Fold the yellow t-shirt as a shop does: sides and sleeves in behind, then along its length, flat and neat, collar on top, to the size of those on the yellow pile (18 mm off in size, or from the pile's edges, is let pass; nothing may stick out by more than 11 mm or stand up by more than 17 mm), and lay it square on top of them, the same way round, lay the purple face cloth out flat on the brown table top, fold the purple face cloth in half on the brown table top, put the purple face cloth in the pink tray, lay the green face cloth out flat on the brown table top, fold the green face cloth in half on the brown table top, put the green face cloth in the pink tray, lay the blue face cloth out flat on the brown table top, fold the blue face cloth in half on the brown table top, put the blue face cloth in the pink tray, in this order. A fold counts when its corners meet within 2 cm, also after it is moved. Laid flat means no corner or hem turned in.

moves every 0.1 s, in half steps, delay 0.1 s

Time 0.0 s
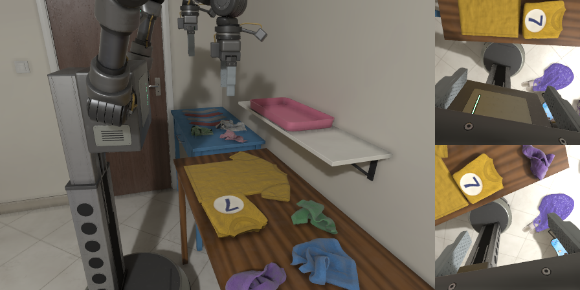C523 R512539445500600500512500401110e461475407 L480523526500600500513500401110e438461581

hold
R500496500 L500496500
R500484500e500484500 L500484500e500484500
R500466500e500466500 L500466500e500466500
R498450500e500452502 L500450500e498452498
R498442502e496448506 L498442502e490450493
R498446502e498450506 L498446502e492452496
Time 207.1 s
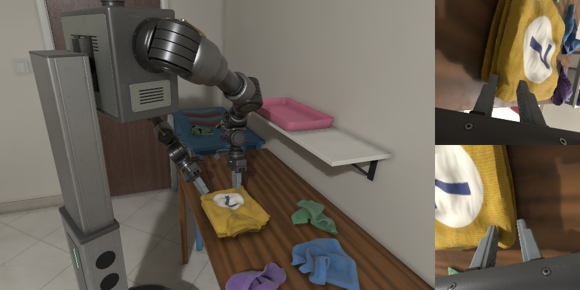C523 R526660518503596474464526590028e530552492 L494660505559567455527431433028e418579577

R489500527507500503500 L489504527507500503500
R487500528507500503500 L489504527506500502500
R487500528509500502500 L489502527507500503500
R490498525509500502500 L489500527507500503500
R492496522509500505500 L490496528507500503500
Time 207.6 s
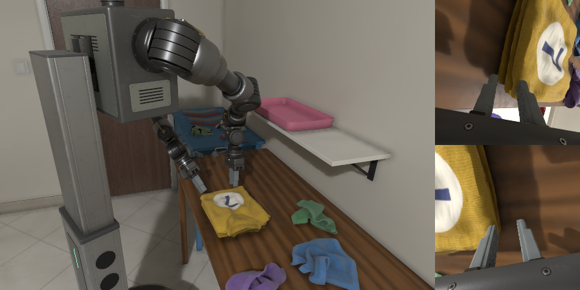C523 R523660525500598481464518591028e529552493 L491661512557572460529437428028e417577580

R493488518509500505500 L491490524507500503500
R496482515507500503500 L492482519507500503500e503478518
R497476510506500502500 L493476512506500502500e505478519
R498472506504500501500 L496474512506500502500
R497470503504500501500 L497474507506500502500
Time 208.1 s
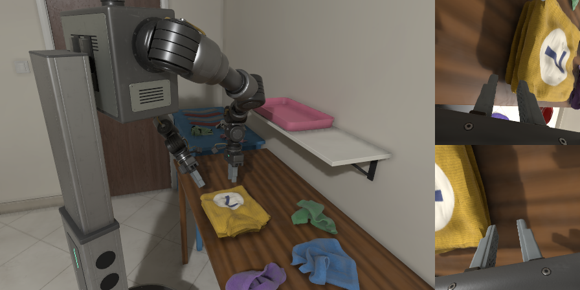C523 R522656529497599487463511592028e532550492 L489657517555576464530442424028e416572585

R499470504e521474496 L498472506
R499472502503500503500e521474496 L497472503504500501500
R499474502503500503500 L499474504504500501500
R500476500 L500476503
R500480500502500501500 L500480500503500503500
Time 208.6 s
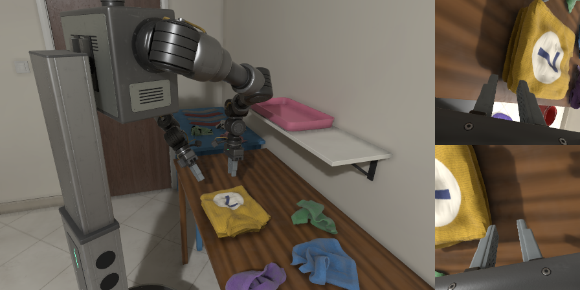C523 R521649530496599490463508593028e538544490 L488651519554578467531446422028e417568588

R500484500 L500484500
R500490500 L500488500
R500494500
L500498500
hold
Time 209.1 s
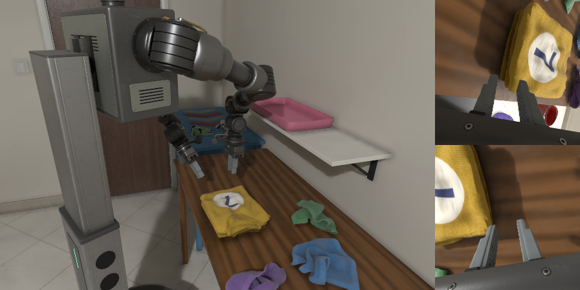C523 R521646530496599490463508593028e540542490 L488648519553579468531447421028e417567590

hold
hold
R501496493503500500540 L499498502502502501512
R504492485503502500540 L498494506503506503500
R507488475503504500540 L498488512506510502500
R508484468501504498527 L499484514507514503500
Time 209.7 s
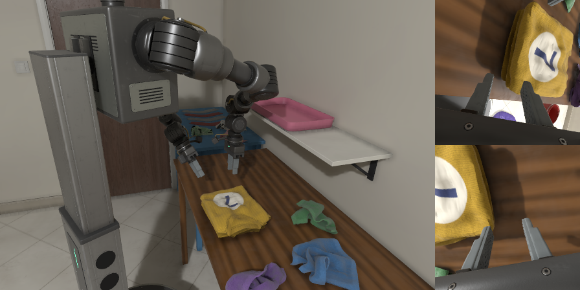C523 R522645528496600491464507593050e542541488 L488647519552579468530448420040e418566590

R510480456501504498500 L496480520509518505500
R513476449504506498500 L497476523511522506500
R515472437504508498500 L494472526512524507500e535444521
R516470433504508498500 L496472527514526509500
R517472429504508498500 L496472527514528509500
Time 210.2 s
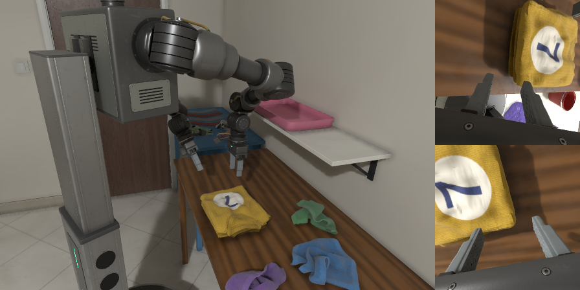C523 R525639516497600494469504595070e553538478 L487641525543584467517457411040e423556594

R518474427504508498500 L496472527514530509500
R518478424504508498500 L496472527515530507500
R517480421504508498500 L496474527516530508500
R519486420504508498500 L497478526515528510500
R520490418504510498500e533488424 L500480523514528509500
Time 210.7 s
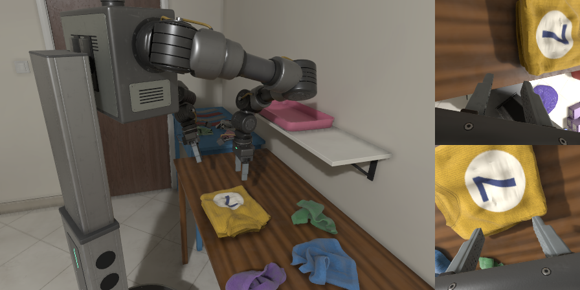C523 R529634497499600499476501597070e565535460 L486635532529591469496469405040e432543597

R522496412503514500500 L500482523513530503500
R522500410501520498500 L498482524511530499500
R522502407500522500500 L497482523508530496500e509466505
R522500407500524500500 L498484522507530495500
R523500405499524502500 L499484520507528495500
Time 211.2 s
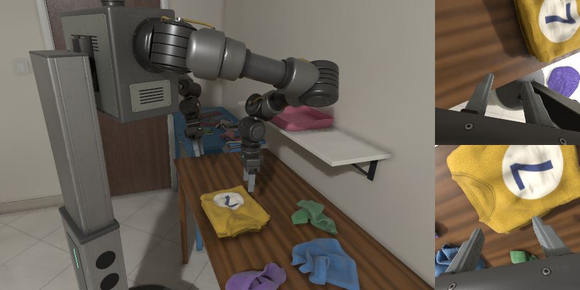C523 R535633475500600501490499600070e572533439 L486630538520594472472478406040e437533598

R522502407500522500500 L499484520508528496500
R523502408500522500500 L499484520508528496500
R523502408500522500500e498484395 L499486520507528495500
R523502405499522502500 L499488520507526495500
R523502405500522500500 L500488518507526495500
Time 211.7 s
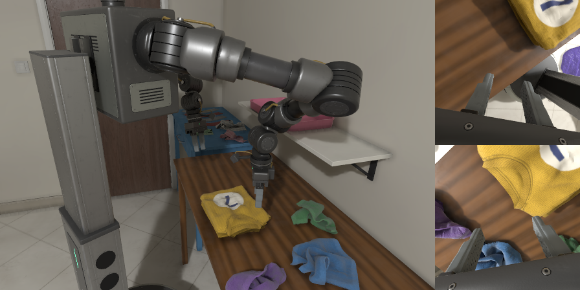C523 R541633452500600501510499600070e573532413 L486626543518595473450485415040e437527599

R522502407500522500500 L500488516507526495500
R522502407500520500500 L500490516508526496500
R523504408500520500500 L500490516508526496500
R523504408500520500500 L501492514507524495500e510478498
R522504410498520499500 L500494513507524495500e506482499
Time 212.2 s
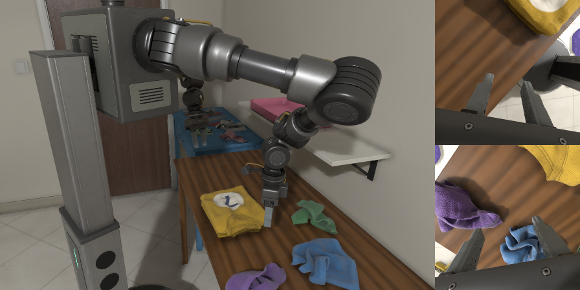C523 R546634429500600501528499596070e567527385 L486624547515596475431492428040e438522600

R521504411498518499500 L500494513507524495500e507484498
R520504418500518500500 L502494510505522497500
R519504425500516500500 L501498508504518498500
R516504436500514500500 L502498507504516498500
R513504446500510500500 L502500507504514498500
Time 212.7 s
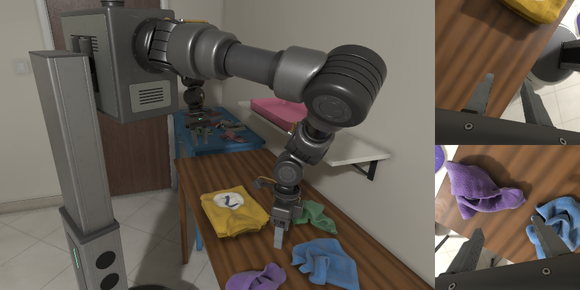C523 R551635408500600501542499591070e556521365 L486623549514596477419498441040e440519599

R510502462500508500500 L501500506504510498500
R507502475 L499500504501506498500
R503502487500504500500
hold
hold
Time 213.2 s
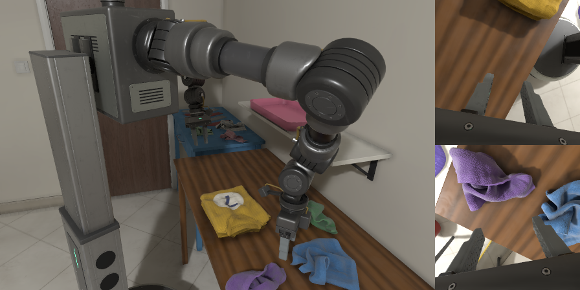C523 R553636401500600501547499588070e552519359 L486622550514597478415500447040e440518599

hold
R501504508500502500493
R503510518499506502500
R506518528499512502493
R508526538497518500500
R510532542497520500493
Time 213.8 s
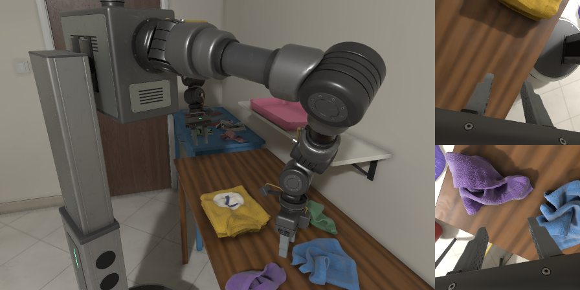C523 R554638404499600500551500586057e554521362 L486622550514597478415500447040e440518599

R509536543497522503500e536530560
R507540539497524503493e533528561
R508542535496524502500
R504544529496524502493
R504548527497524503500
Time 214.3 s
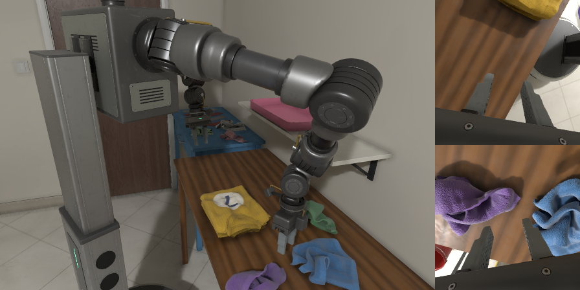C523 R556647413498600498566503575043e563528376 L486622550514597478415500447040e440518599

R504550521497522503495
R503552515499518502500
R501554511499514502500
R501550508499510502500
R499540504499506502500
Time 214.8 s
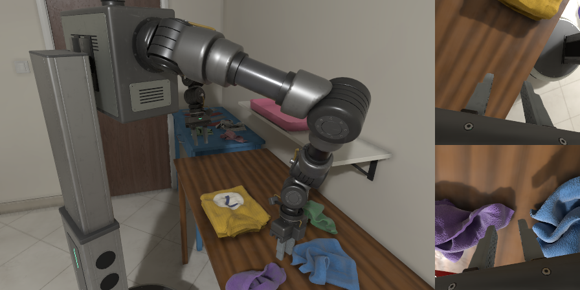C523 R557660418495600496578506562031e565538387 L486623550514597478415500447040e440518599

R499528502498504499500
R500514500
R500504500500502500500
hold
hold
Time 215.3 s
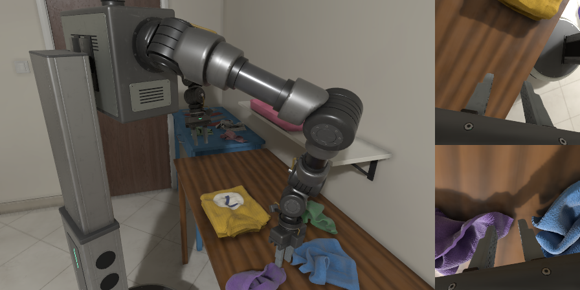C523 R557666419494600496580507559031e565543391 L486622550514597478415500447040e440518599

R503504500500500500504
R506510499
R506516499
R504518501
R503520500
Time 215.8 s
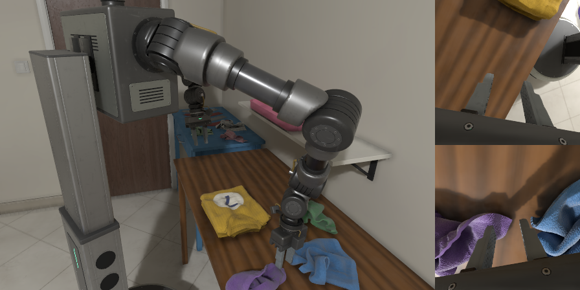C523 R558668419494600496581507559035e565544392 L486623550514597478415500447040e440518599

R501520498
R500518500e501512514
R499516502
hold
hold
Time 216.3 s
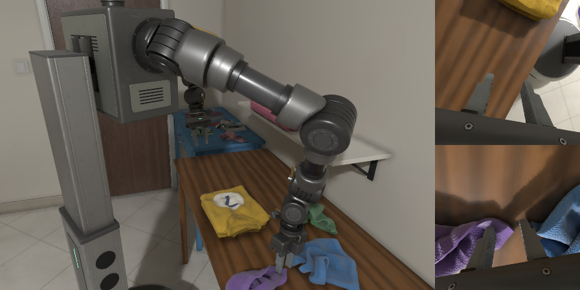C523 R558673419494600496581507559035e564547395 L486623550514597478415500447040e440518599

hold
R500500500
R500504500
R500510500
R500510500
R498506499
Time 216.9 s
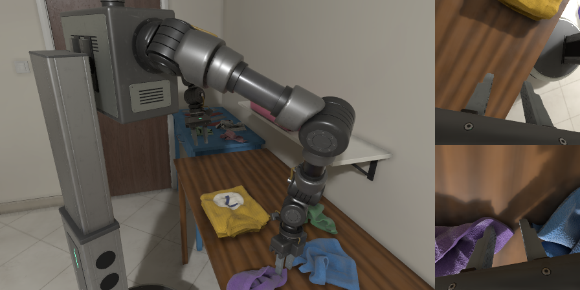C523 R558674419494600496581507559035e564548395 L486622550514597478415500447040e440518599

R498504499
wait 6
R498504499500500500497
R495504496
R494504495
R494504495500500500497
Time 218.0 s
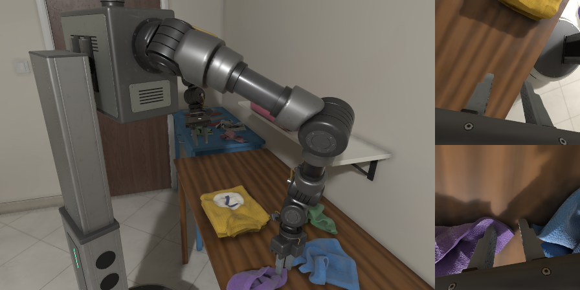C523 R558674419494600496581507559032e564548395 L486623550514597478415500447040e440518599

R492504494
R492504494500500500497
R491502492
R492504494500500500497
R494504495
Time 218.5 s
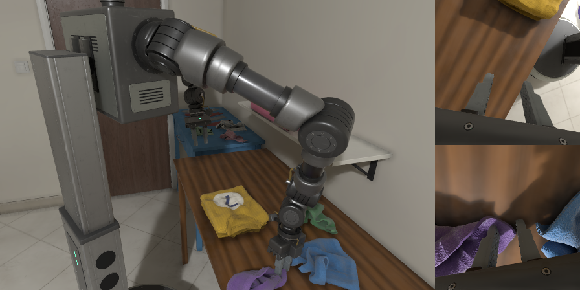C523 R557674418494600496581507559026e564548394 L486623550514597478415500447040e440518599

R495504496500500500497
hold
R498504499500500500497
hold
R500504500500500500497
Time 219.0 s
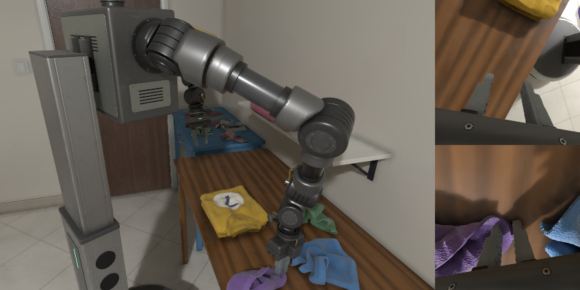C523 R556674417494600496581507558017e564548394 L486622550514597478415500447040e440518599

hold
R500504500501500498497
hold
R501504498500500500497
hold
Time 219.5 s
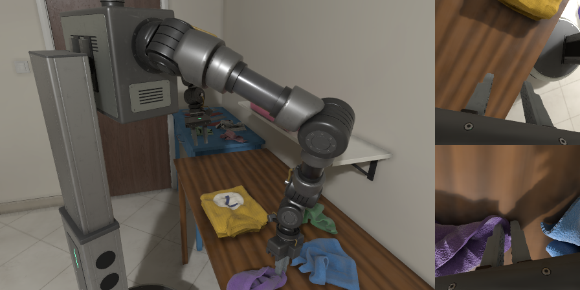C523 R555674417494600496581507558011e564548393 L486622550514597478415500447040e440518599

R502504501500500500497
hold
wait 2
R502502501
R502500501
R502496501
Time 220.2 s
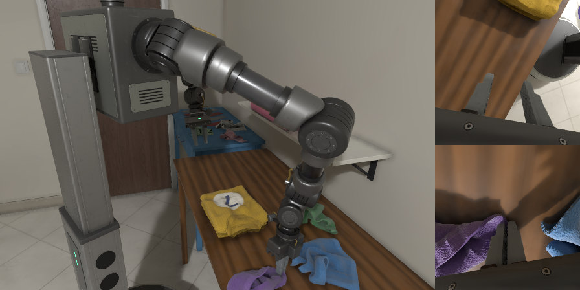C523 R555674417494600495581507558003e564548394 L486622550514597478415500447040e440518599

R500488500
R500474500
R500458500
R498444499502500501500
R500432497503500503500
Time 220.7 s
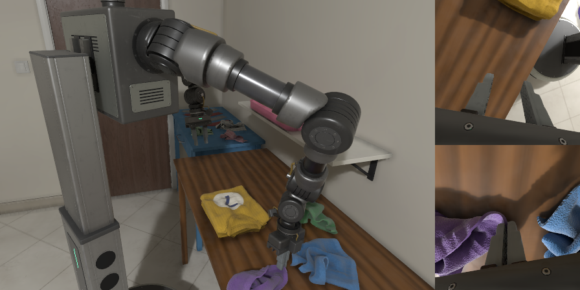C523 R556668417494600496581507559003e564545391 L486622550514597478415500447040e440518599

R501426496
R502422494503500503500
R502418491503500503500e494440454
R502418491505500504500
R501418493
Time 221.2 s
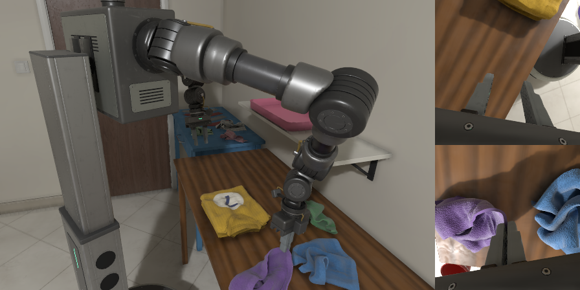C523 R556649416493600499581507559003e564531380 L486622550514597478415500447040e440518599

R502418491503500503500
R503416493503500503500
R503416493505500504500
R503416497
R501416498503500505500
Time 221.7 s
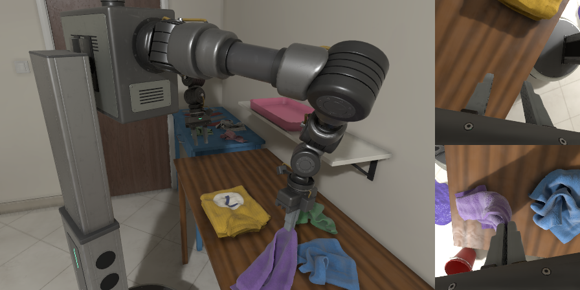C523 R557628414491600502581506559003e558520367 L486623550514597478415500447040e440518599

R503418503502500507500
R504418508502500507500 L500500500
R506418515501500508500
R506420521501502508500
R509422528501502508500
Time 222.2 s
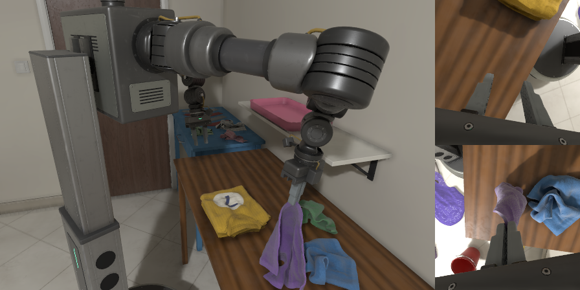C523 R558607416486599505580509559003e553514360 L486622550514597478415500447040e440518599

R510422532501500508500
R509430533501500508500
R509438533501500508500
R509444533501500508500e520476526 Le502500501
R508448532502500507500e520466526 Le502500501
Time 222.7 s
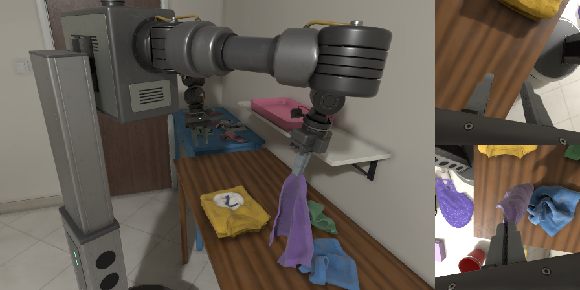C523 R560590423479598506580513559003e555511363 L486623550514597478415500447040e440518599

R509448530e518458525 Le502500501
R507452529501502506500e515462523
R507454529e514462527
R507464523
R506474518500500503500
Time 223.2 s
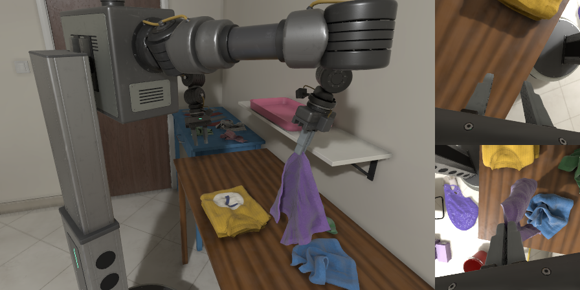C523 R562578431476597507580516558003e559503369 L486623550514597478415500447040e440518599

R502488510
hold
hold
hold
hold
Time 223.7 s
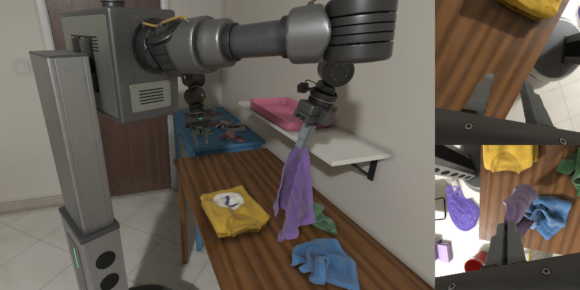C523 R563576432474596507580517558003e561500371 L486622550514597478415500447040e440518599

R500498500
hold
hold
hold
hold
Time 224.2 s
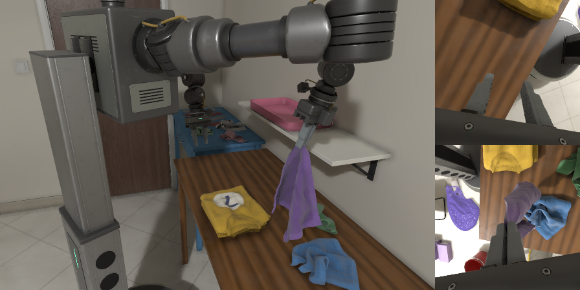C523 R563575432475596507580517558003e561500371 L486623550514597478415500447040e440518599

hold
hold
hold
hold
hold
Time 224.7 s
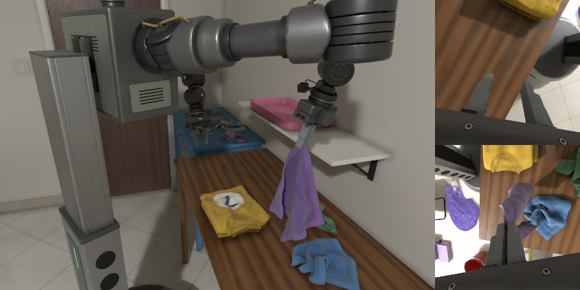C523 R563575432475596507580517558003e561500371 L486623550514597478415500447040e440518599

hold
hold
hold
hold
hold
